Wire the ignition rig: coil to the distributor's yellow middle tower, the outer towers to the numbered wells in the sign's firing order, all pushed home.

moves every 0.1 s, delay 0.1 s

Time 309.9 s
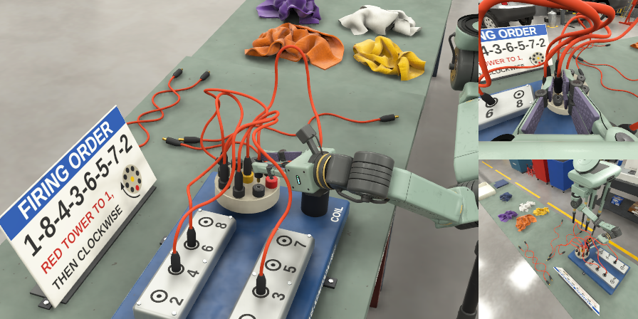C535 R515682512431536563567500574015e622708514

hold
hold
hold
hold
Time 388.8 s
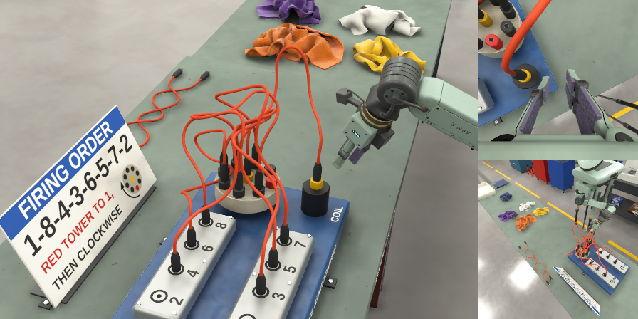C535 R556689532475590536569490572028e652674500

R494505566492487499500
R493505566493486499500
R491505567493484498500
R489504565494482498500
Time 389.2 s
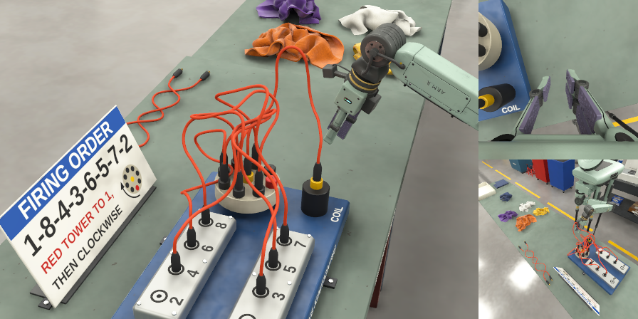C535 R554691559472594519553498585028e645664501

R486503564495481498500
R483502563496480497500
R479500562497478497500
R475498562498474498500e435473549
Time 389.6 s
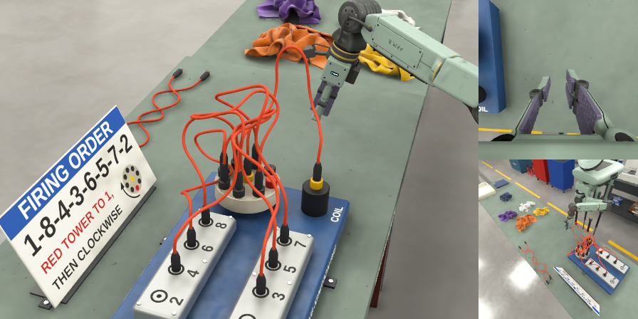C535 R546692589474597502523504597028e616643516

R476494560500472497500e436490553
R479490560502470496500e442493558
R483486561503469495500
R488483559503469494500
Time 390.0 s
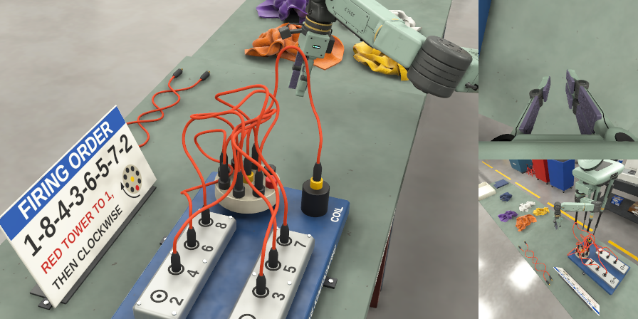C535 R538689611480598493487504599028e597640533

R493482555504471494500
R497483548505474495500
R499486538505479496500
R500487532505483497500
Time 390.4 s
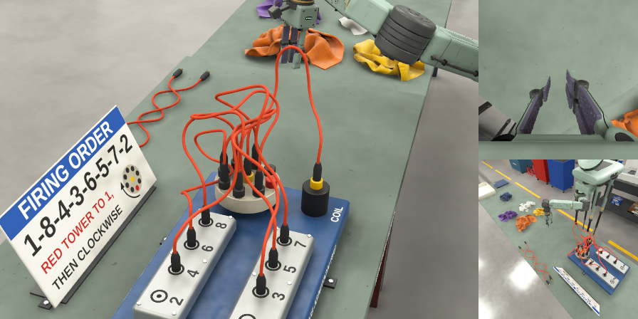C535 R535682633491599493449502586028e584634556

R500490523504488498500
R500493517503491499500
R500497508502495500500
hold
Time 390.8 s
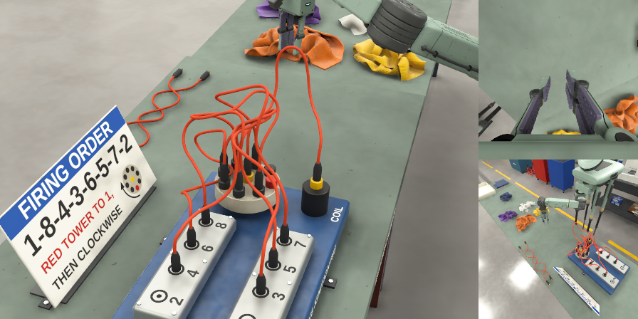C535 R535678642495600497436500577028e582632566

hold
hold
R500500500
B502502500
B508507500
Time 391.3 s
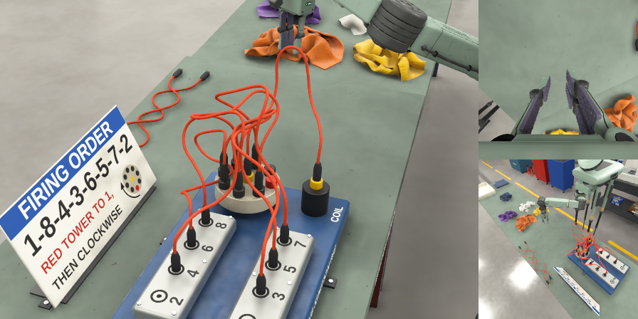C535 R535678642495600497435499576028e582632566

B516514500
B524522499
B531529499
B536534499
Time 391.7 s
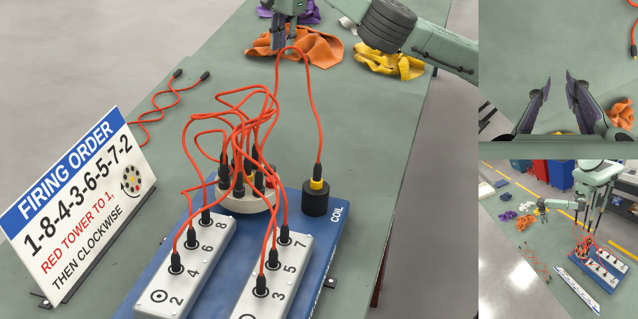C535 R526678639494600497435499576028e570632562

B540537499
B543539499
B544541499
B544541499
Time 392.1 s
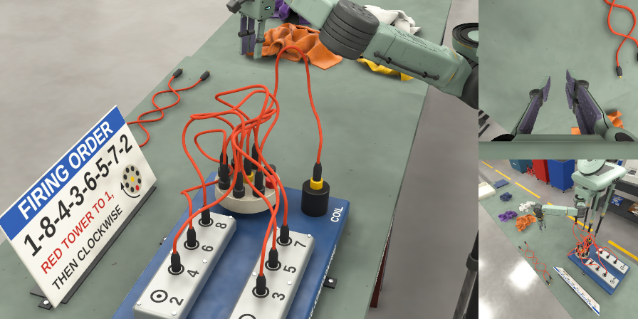C535 R504678633495600497436499577028e547632555

B541538499
B535533499
B530528499
B524522500
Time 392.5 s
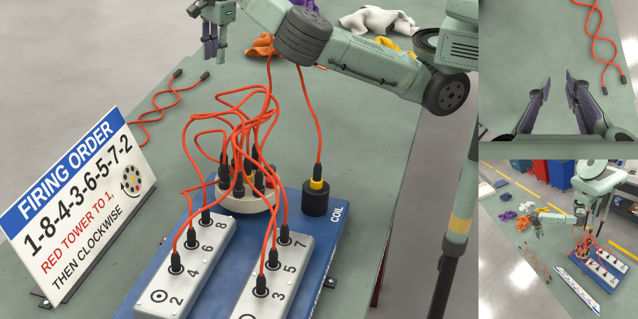C535 R483678626495600497436499577028e527632549

B515514500
B507507500
hold
hold
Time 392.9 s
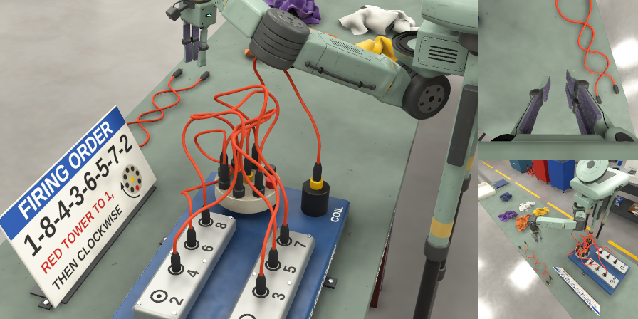C535 R475678624495600497436499577028e521632547

hold
hold
hold
R500502512502496498500
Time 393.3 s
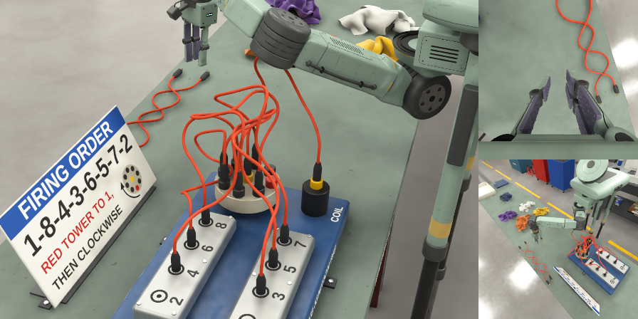C535 R476678624495600497436499577028e522632547

R500505525505492496500
R500510540508489493500
R500513550510486492500
R499516557511485492500
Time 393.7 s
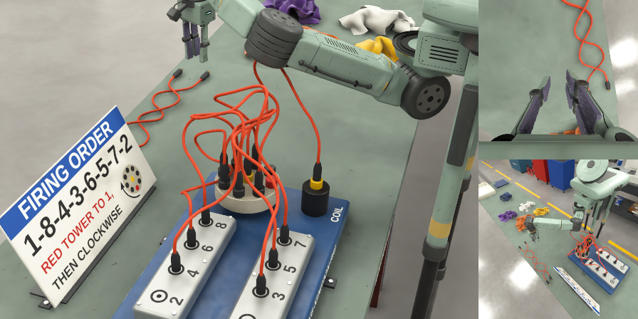C535 R476681636502600505427498568028e519635553

R499518559511485492500
R500520560510487493500
R499523560509488494500
R499528555508490495500
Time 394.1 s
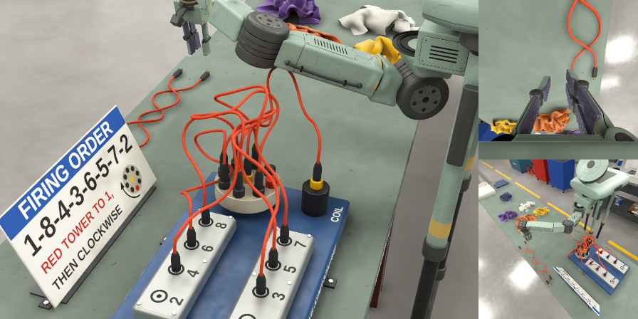C535 R475690663511597522413499550028e513645573

R498532548507492496500
R498535536505494498500
R498535524
R499531511502498500500
